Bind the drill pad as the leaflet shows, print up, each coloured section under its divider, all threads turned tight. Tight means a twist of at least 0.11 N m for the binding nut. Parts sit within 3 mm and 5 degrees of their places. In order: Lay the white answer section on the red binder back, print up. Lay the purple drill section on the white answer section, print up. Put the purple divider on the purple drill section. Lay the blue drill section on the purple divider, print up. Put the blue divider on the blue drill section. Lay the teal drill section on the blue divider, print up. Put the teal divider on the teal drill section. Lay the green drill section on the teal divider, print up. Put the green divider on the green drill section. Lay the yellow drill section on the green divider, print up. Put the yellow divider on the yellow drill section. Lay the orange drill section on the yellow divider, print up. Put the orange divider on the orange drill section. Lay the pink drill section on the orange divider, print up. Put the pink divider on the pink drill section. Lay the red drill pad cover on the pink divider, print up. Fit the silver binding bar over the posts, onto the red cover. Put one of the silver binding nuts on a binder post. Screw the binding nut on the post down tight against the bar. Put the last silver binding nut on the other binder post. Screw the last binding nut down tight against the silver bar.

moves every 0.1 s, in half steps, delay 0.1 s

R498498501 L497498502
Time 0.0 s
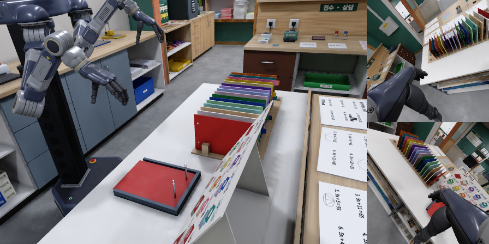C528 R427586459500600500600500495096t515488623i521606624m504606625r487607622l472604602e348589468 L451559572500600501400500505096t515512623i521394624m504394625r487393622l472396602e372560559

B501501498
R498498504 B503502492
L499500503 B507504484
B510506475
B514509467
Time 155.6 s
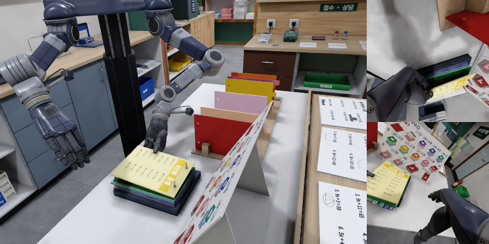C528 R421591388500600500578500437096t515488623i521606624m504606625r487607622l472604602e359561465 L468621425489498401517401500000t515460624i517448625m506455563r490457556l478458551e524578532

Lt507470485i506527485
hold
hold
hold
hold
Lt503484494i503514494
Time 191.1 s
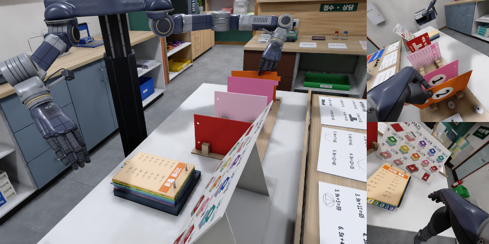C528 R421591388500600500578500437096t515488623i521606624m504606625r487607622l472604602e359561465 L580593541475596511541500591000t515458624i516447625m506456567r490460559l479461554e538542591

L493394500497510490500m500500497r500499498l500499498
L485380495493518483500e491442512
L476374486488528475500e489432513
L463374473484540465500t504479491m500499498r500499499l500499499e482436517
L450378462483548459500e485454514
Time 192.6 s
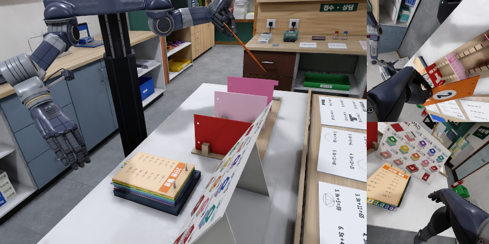C528 R421590388500600500578500437096t515488623i521606624m504606625r487607622l472604602e359561465 L536546494546559434582442506000t514458624i516447625m506455562r490458556l478458550e538537592

L415574418476556459500e513562462
L417578419476556459500e509562453
L419582418476554459500e506564448
L418584416477554460500e504564444
L418584416478552462500t505479491r500499500e503548438
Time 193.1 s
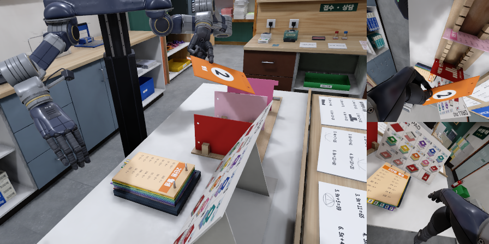C528 R421591388500600500578500437096t515488623i521606624m504606625r487607622l472604602e359561465 L512566470521526406550414488000t514458624i516447625m506455562r490458556l478458550e540553579

L418584416480550463500e503534431
L418584416483542468500e500532417
L417582414485534474500
L417582414489524481500
L418580416495516487500
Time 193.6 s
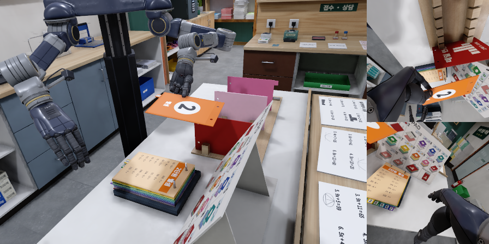C528 R421591388500600500578500437096t515488623i521606624m504606625r487607622l472604602e359561465 L489586446490508401521403490000t515458624i516447625m506455562r490457556l478458550e539564557

L422574423499508494500
L429568430501502497500
L440560442
L455552455502500499500
L470542469
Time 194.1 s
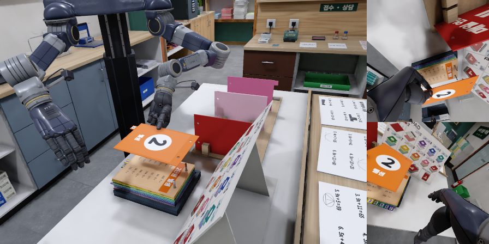C528 R421591388500600500578500437096t515488623i521606624m504606625r487607622l472604602e359561465 L470603428485507401517402490000t515458624i516447625m506455562r490457556l478458550e528573535

L482534481
L492524491
L499514498
L498506501
hold
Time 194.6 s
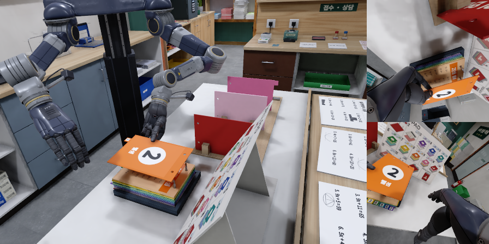C528 R421591388500600500578500437096t515488623i521606624m504606625r487607622l472604602e359561465 L467608425486508401517402490000t515458624i516447625m506455562r490457556l478458550e525576532

hold
L501500502
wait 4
L500498504
hold
hold
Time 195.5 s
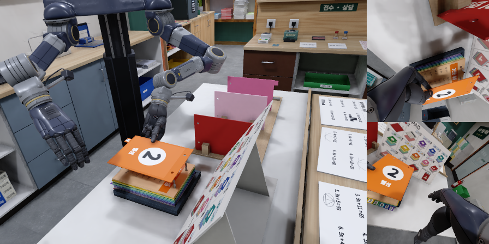C528 R421591388500600500578500437096t515488623i521606624m504606625r487607622l472604602e359561465 L468609425486508401517402490000t515458624i516447625m506455562r490457556l478458550e525576532

hold
hold
L501500502
hold
Lt506479491
hold
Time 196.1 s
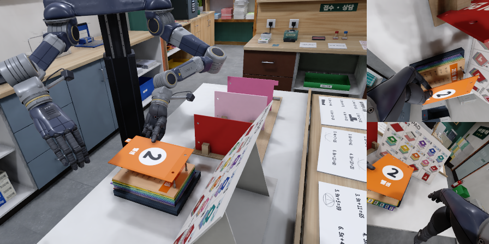C528 R421591388500600500578500437096t515488623i521606624m504606625r487607622l472604602e359561465 L468609425486508401517402490000t515458624i516447625m506455562r490457556l478458550e525576532

L499500503
L499502503
L499508503499498503500
L499516503499498505500
L499520503
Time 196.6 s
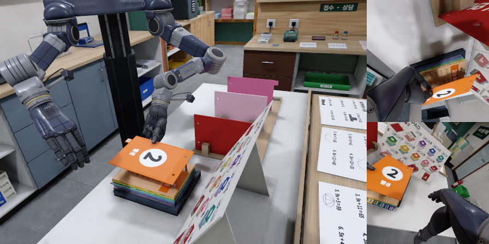C528 R421591388500600500578500437096t515488623i521606624m504606625r487607622l472604602e359561465 L468611425487507401519402490000t515458624i516447625m506455562r490457556l478458550e524577533

L499520503
L500516504
L499512503
L499508503
L499510503501500502500
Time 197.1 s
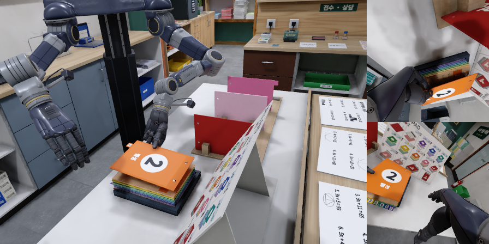C528 R421591388500600500578500437096t515488623i521606624m504606625r487607622l472604602e359561465 L468615426486507401520402490000t515458624i516447625m506455562r490457556l478458550e523580534

L501514502502500503500
L501514502501500506500
L499512503501500506500
L499508503
L498504501501500502500
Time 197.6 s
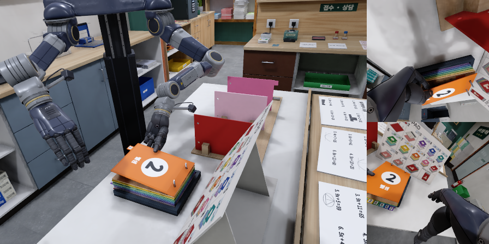C528 R421591388500600500578500437096t515488623i521606624m504606625r487607622l472604602e359561465 L468619426486508401524403489000t515458624i516447625m506455562r490457556l478458550e523580534

hold
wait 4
Lt503488496i502512495
Lt500499500i500501500
Lt500501500i500499500
L499500503t501502500i500497500
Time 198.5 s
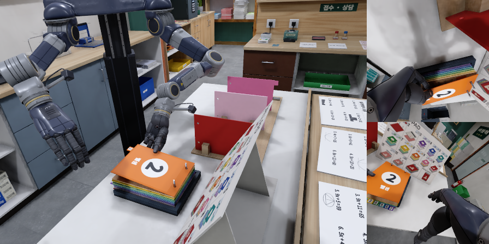C528 R421591388500600500578500437096t515488623i521606624m504606625r487607622l472604602e359561465 L468619425486509401524404488000t515459625i516446626m506455562r490457556l478458550e523580534

Lt501503499i500497499
Lt501505500i499495500m500500502r500501502l500501501
Lt500506500i499493501m500501505r500502503l500501503
Lt500504500i499492501m500503506r500503505l501502506
Lt500502500i499491501m500501506r500501506l500500504
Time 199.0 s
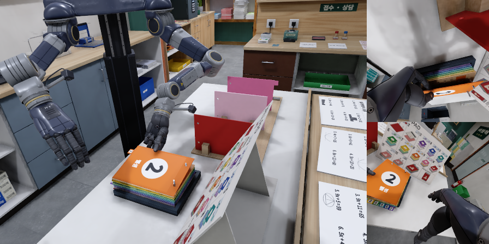C528 R421591388500600500578500437096t515488623i521606624m504606625r487607622l472604602e359561465 L468619425486508401524404489001t515466624i516444625m507456566r490459558l478459553e523580534

Li498491501m500500504l500500502
Li498490502m500499504r500500504l500500502
L498506508i498490502m500499503r500500502
L494506517i498490502m500500502r500500502
L489506529i498489502m500500502r500500501l501500502
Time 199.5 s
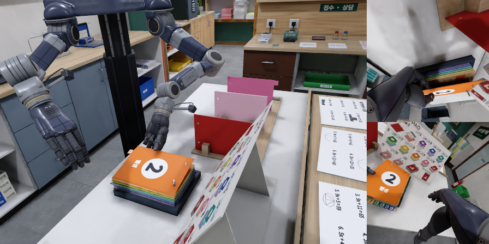C528 R421591388500600500578500437096t515488623i521606624m504606625r487607622l472604602e359561465 L468619426486508401524404489003t515467624i516441624m507456573r490460565l478460557e523581535

L489502532
L489502532
L489500525i499496501l500501501e494516517
Li500503500
Li501507499
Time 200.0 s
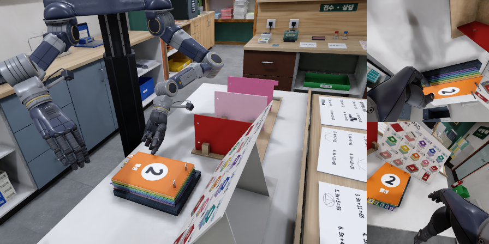C528 R421591388500600500578500437096t515488623i521606624m504606625r487607622l472604602e359561465 L465620433486508401524404488008t515467624i514432626m507456574r490460566l479461559e523585540

Li501507499
hold
hold
hold
L501498506
L504496511
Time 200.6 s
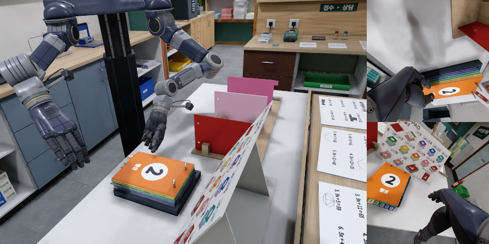C528 R421591388500600500578500437096t515488623i521606624m504606625r487607622l472604602e359561465 L465620433486508401524404488004t515467624i515439626m507457574r490460566l478461560e523585541

L510482517502496503500
L519464524505492509500
L531444533510484517500
L543428542515476526500
L558420552521466536500
